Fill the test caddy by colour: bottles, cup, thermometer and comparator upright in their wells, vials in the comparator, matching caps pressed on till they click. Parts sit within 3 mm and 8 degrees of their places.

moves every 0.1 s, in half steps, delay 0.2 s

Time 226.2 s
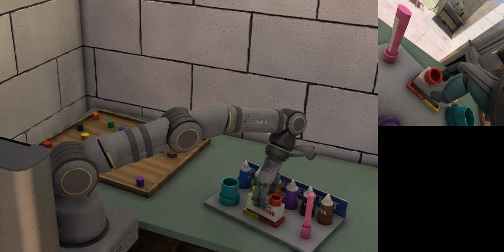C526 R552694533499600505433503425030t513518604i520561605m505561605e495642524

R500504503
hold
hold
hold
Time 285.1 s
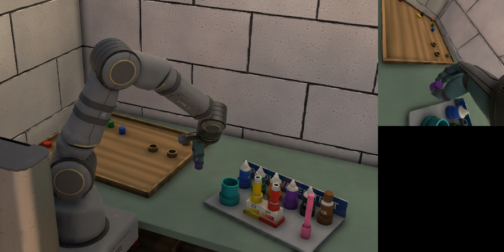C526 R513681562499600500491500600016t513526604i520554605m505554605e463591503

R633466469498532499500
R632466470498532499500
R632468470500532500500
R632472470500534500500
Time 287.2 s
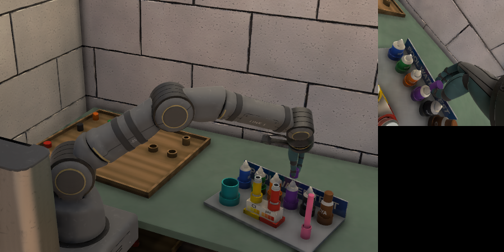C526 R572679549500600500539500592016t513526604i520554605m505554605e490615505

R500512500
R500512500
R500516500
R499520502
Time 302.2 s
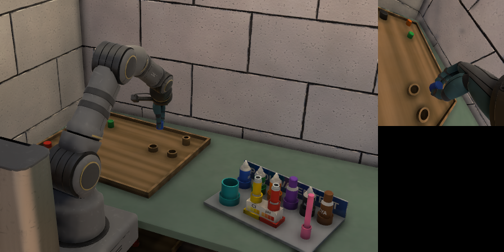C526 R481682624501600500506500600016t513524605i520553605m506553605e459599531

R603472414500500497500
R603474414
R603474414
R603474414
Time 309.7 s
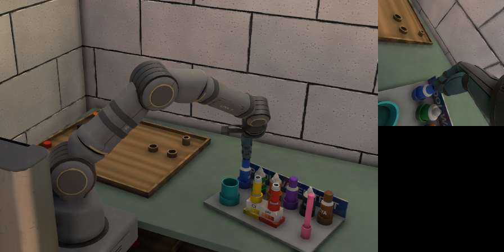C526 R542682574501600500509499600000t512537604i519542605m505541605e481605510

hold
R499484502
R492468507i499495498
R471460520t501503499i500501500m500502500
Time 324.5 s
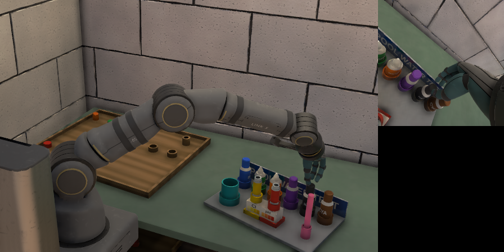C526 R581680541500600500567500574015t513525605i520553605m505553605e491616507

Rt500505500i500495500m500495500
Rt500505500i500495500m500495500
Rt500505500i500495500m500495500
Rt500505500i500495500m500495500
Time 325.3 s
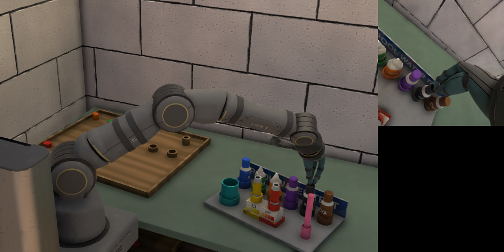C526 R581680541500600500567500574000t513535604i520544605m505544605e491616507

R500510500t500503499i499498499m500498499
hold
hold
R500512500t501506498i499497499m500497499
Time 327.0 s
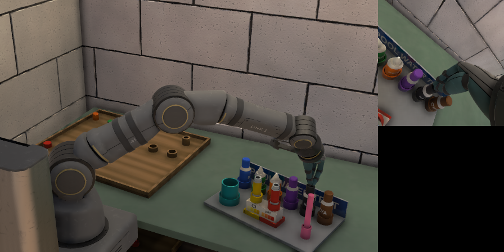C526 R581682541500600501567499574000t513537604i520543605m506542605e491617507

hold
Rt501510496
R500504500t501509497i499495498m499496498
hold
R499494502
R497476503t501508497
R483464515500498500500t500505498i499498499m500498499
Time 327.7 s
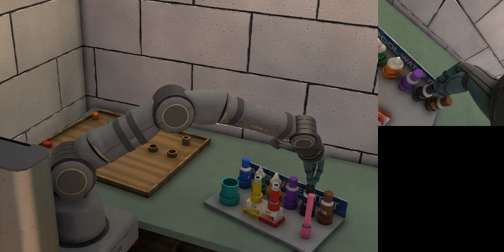C526 R581682541500600500567500574000t513538604i520542605m505541605e491617507

R464460532501494498500t500494500i501507501m501508500
R439472553501490498500t500483500i501516500m501517501
R415486573501488498500t500479500i501519500m500521501
R400498586501486498500t500482500i499515499m500516500
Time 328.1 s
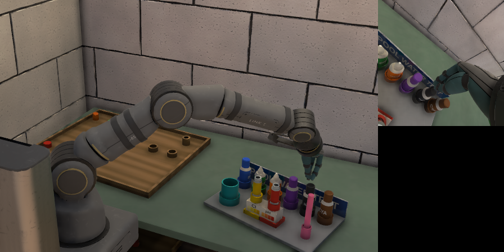C526 R577676545500600501565499576002t513533604i521548606m506548605e487611508

R394504590501484498500i499509500
R393508591500484500500
R393508591500484500500
R392510593502484501500
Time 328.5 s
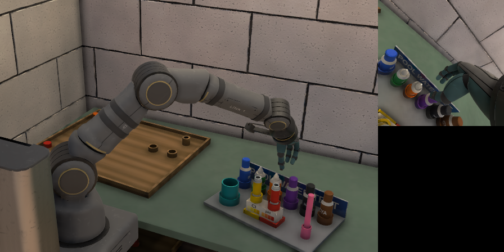C526 R560676559501600502559498581035t513516604i520563605m506564605e478602511

R393508591503484500500
R393508591503484500500
R393508591501484498500
R393508591501484498500
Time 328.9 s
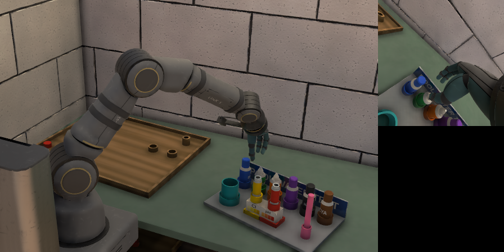C526 R544678573501600502552497585036t513515604i520563606m506564605e470597513

R393508591503484500500
R393508591502484501500
R394508590502484501500
R393508591503484500500
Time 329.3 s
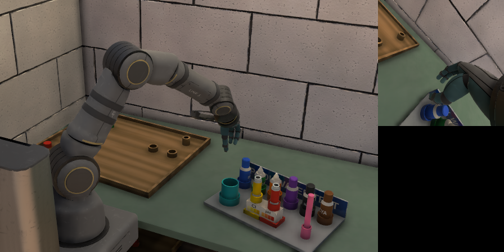C526 R524679590502600504543496590036t513515604i520563606m506564605e464595517

R395508592503486500500
R395508592503486500500
R393508591503484500500
R394508590503484500500
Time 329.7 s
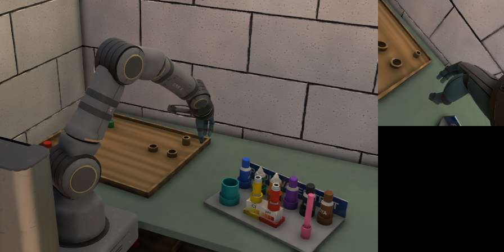C526 R508681604502600505536495593036t513515604i520563606m506564605e460595523

R394508590503484500500
R396508591501484498500
R395508592503484500500
R393508591503484500500
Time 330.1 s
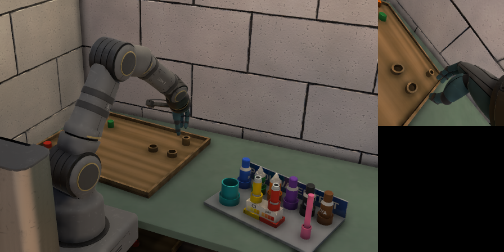C526 R490682619501600506527494596036t513515604i520563606m506564605e454597531

R393508591503484500500
R394508590503484500500
R394508590503486500500
R394508590503484500500
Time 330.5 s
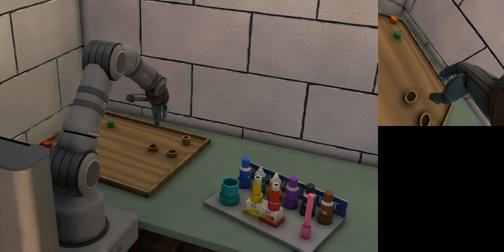C526 R472683635501600507518493598036t513515604i520563606m506564605e448602540

R393508591503484500500
R394510590503484500500
R394514590503486500500
R400524586503486500500
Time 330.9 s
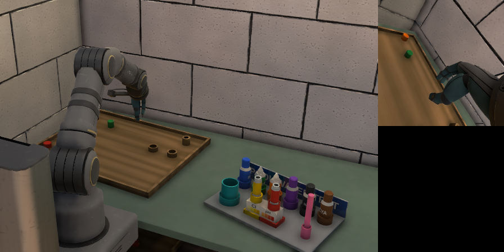C526 R454685650501600508509492599036t513515604i520563606m506564605e440611550

R405538583504486501500
R419546571504488501500
R438544555504490501500
R460532534
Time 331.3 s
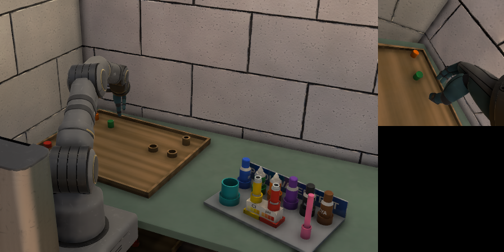C526 R437690665500600509501491600036t513515604i520563606m506564605e434628559

R481516518
hold
hold
hold
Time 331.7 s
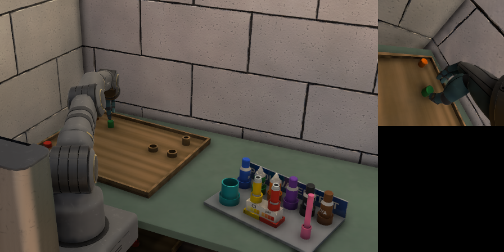C526 R430695670500599510498490599036t513515604i520563606m506564605e433639562

R501498498
hold
hold
R501508498
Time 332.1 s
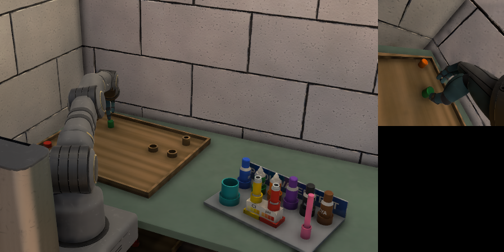C526 R430695671499599511498489599036t513515604i520563606m506564605e433639562

R504520498
R504532498
R504538498t500503500i500497500m500497500
R501536498i499498500m500499500
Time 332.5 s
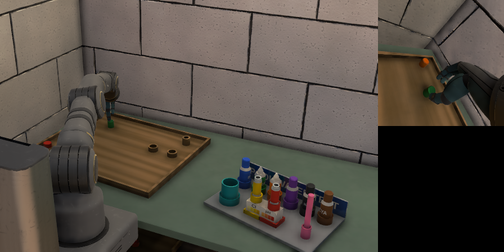C526 R430698670499599511498489599036t513515604i520563606m506564605e433640562

R501528498t500507499i499496499m500497499
Rt499500500i500499500m500499500
Rt500503500i500497500m500498500
Rt500499501i500500501
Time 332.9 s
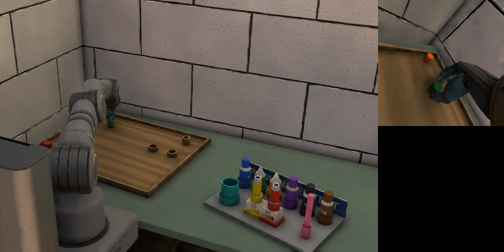C526 R430703670499599511498489599028t513520604i520560605m506561605e433642563

Rt500502500i500499500
Rt500501500i500497500m500498500
Rt500504500i500493499m500496500
Rt500504500i500494500m500496500
Ri500495500m500496500
Rt500504500i500495500m500495500
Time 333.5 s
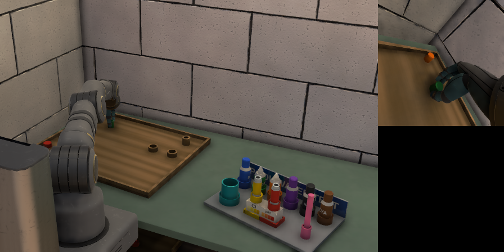C526 R430703670499599511498489599022t513522604i520555605m506558605e433642563

Rt500499500i500499500
Rm500498500
Rt500504499i500497499
Rt501510498i499495499m500498499
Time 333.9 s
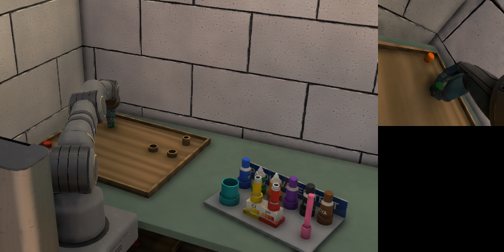C526 R430703670499599511498489599019t513522605i520553606m506554605e433642563

hold
R503486500m500497499
R503470500i499495498
R503460500
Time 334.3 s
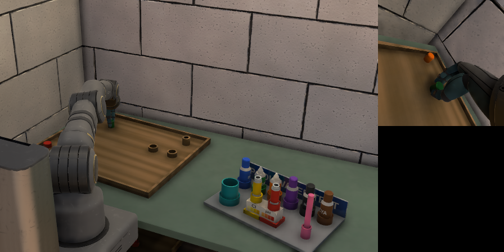C526 R430703670499599511498489599016t513524604i520552606m506554605e433642563

R501460498t500508498m499496498
R500472500t500509498
R501484498
R501494498
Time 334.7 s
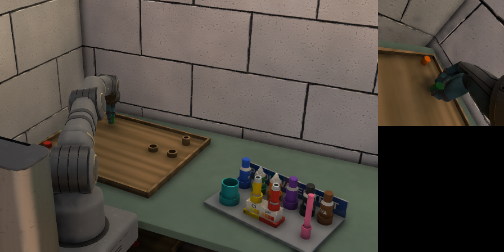C526 R430697670499599511498489599016t513524604i520551605m505554605e433639562

hold
hold
Rt501509497
Rt501510497
hold
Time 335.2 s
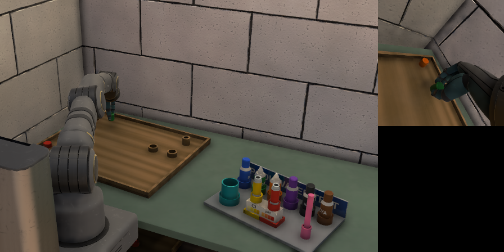C526 R430696670499599511498489599016t513524604i520551605m505554605e433639562

R503498497
Ri499495499m500495499
R503498497
hold
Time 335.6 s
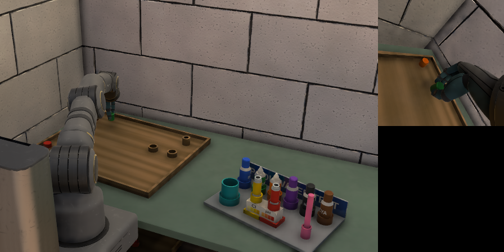C526 R430696670499599511498489599015t513525604i520551605m505554605e433638562

Rt500510497
hold
R505496497
R518488487
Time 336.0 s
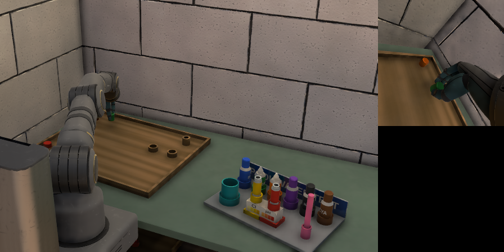C526 R430696670499599511498489599015t513525604i520551605m505554605e433638562

R535478472
R559466452e519408469
R578458432
R595460417
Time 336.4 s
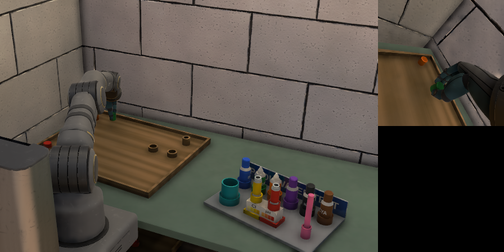C526 R434694668499599511498489599015t512525604i520551605m505554605e435629560

R601464409
R604472406
R604476406
R607478406
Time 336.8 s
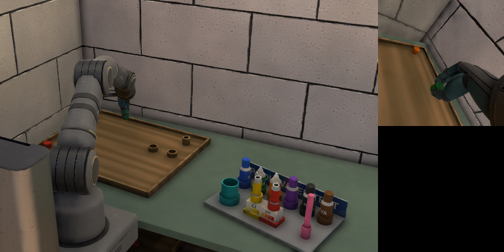C526 R449688654499599511498489599015t512525604i520551605m505554605e444612550

R607478406
R607478406
R607478406
R605478408
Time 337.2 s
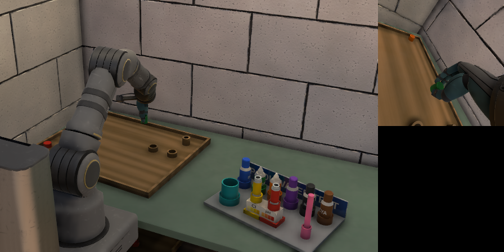C526 R467684639500599511498489599015t512525604i520551605m505554605e457603538

R607478409
R607478409i499494498m500494497
R608478407500502500500
R608478407
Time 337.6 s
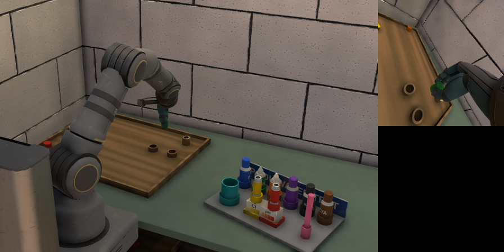C526 R484681623500599511498489599015t512525604i520551605m505554605e465599526

R607478406e520490449
R605478408
R605478408
R607480409
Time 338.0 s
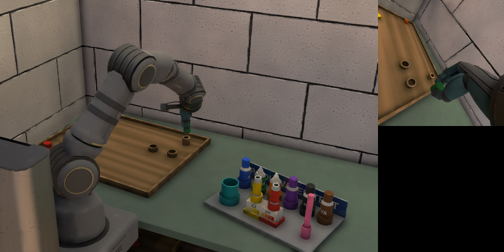C526 R502677608500599511498489599015t512524604i520550605m505553605e469597517

R608480407
R607480409
R607480409500502503500
R607482409
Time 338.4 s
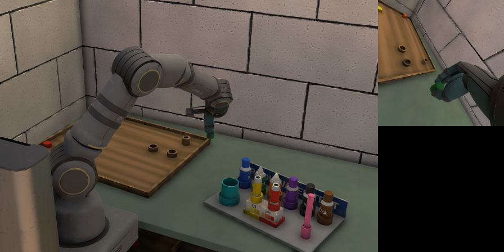C526 R520673592500599511498489599015t512524604i520550605m505553605e473598510

R605490408
R602512412
R592534420
R574544437
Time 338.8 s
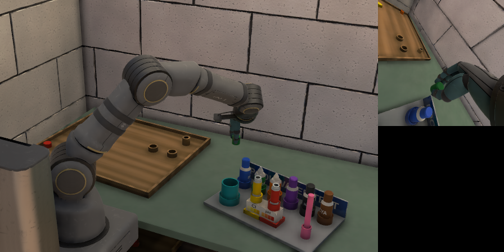C526 R540671575499599512499488599015t512524604i520550605m505553605e480603506

R553540453
R531526474
hold
hold
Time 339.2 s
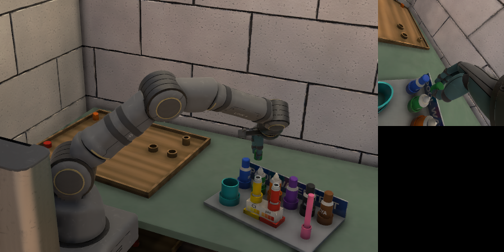C526 R550677566498599512499488599015t512524604i520550605m505553605e487610504

hold
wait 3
R499500502
hold
hold
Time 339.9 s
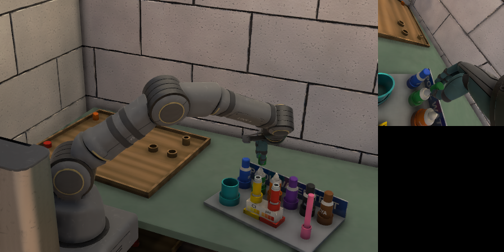C526 R551678566499599512499488599015t512524604i520550605m505553605e487611504

R497504503
R497510503
R497514503
R499514502
R500514500
R500514500
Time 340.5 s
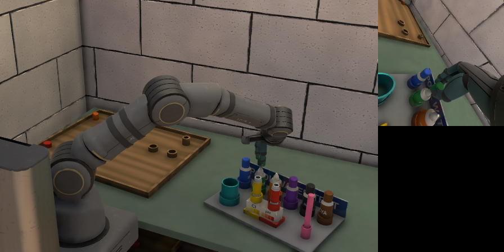C526 R551680566499599512499488599015t512524604i520550605m505553605e488611504

R500516500498500499500
R500518500
R500520500
R499520502t500508498i500496499m501497499
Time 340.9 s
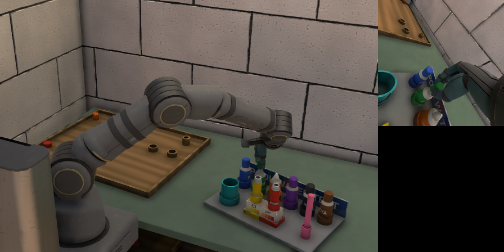C526 R551683566499599511499489599015t512524604i520550605m505553605e488612504

R500514503500504500500t500503500i500499500m500499500
R502508501500506500500t500499500i500501500m500501500
R500502500t500499500i499501500
R500498500t500498500i499502500m500502500
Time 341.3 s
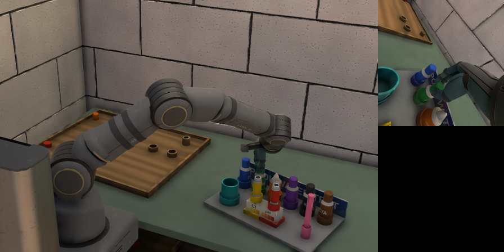C526 R551686566499599511500489599017t512523604i520551606m505554605e489612504

R500484500t500498500i500503500m500502500
R500468500t500494500i500508500m500506500
R502464501494500501500i500508500
R502470501487500500500t501497500
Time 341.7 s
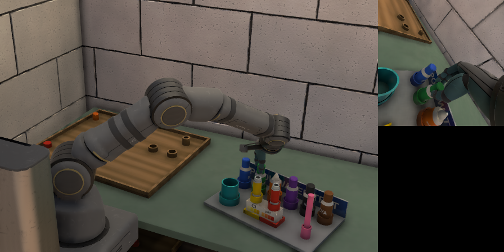C526 R551685566499599511502489599021t512521604i519554605m505556605e488611504

R502484504483500499500i500503500
R502494504483500499500
R503498503488500498500i501501500
R502500501493500499500
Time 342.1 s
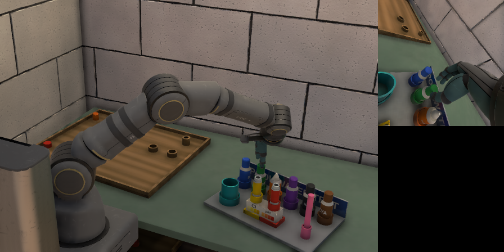C526 R551680566500600503502497600031t513517604i519561606m505561605e487610507

hold
Rt500503500i500496500m500498500
Rt500505500i500494500m500495500
Ri500494500
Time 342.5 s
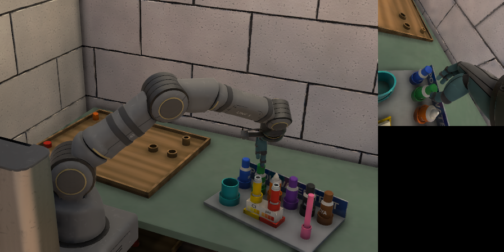C526 R551680566500600500502500600031t513517604i520562606m505561605e486610508

Rt500504500i500494500m500495500
Rt500504500i500494500m500495500
Rt500504500i500494500
Rt500504500i500494500m501495500
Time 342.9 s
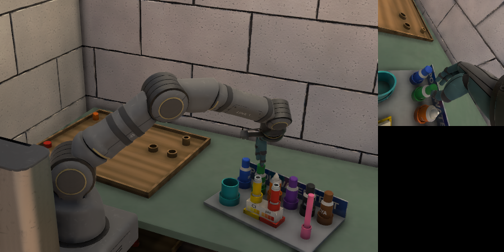C526 R551680566500600500502500600020t513522604i520554606m505556605e486610508

Rt500504500i500494500m501495500
Rt500504500i500493499m500495500
Rt500504500i500493499m500495500
Rt500504500m500495500
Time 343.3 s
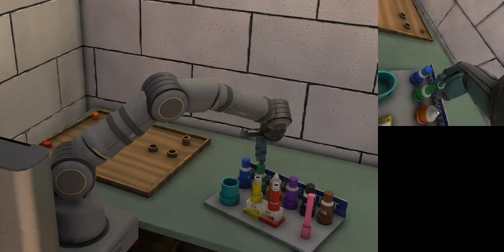C526 R551680566500600500502500600009t513527604i520547606m506550605e486610508

Rt500505500m500495500
Rt500505500m500495500
R502504501t500505500
R502508501t500503500i499500500m500499500
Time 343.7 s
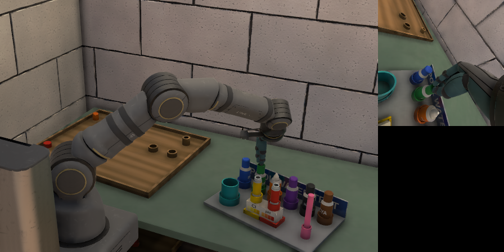C526 R551680566500600500502500600000t513532605i520542605m506544605e486610508

R500510500t500505498i499498499m500497498
R500510500t500509497i498495499m499495498
Rt500504498i499498499m499497499
Rt501507498i499496499m499497499
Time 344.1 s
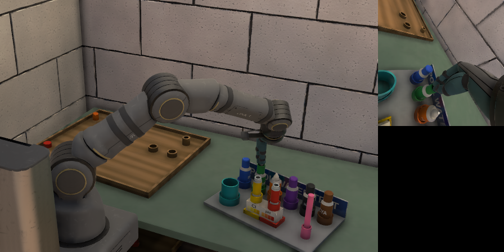C526 R552681566500600500502500600000t513534605i520542605m506542605e487611508

Rt501511496i499495498m500496497
hold
hold
R500512503m499496498
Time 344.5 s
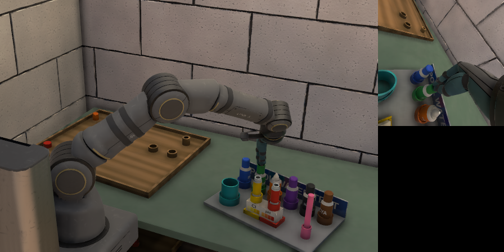C526 R552682566500600500502500600000t513535604i520541605m506540604e487611508

R500516503
R500524503
R500528503
R500532503
R502534504
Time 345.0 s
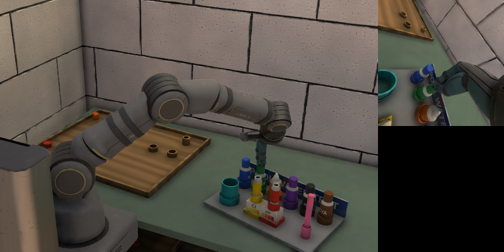C526 R551682566500600500502500600000t513536604i520541605m505540604e487611508

hold
R500532503
R500524503
R500516503
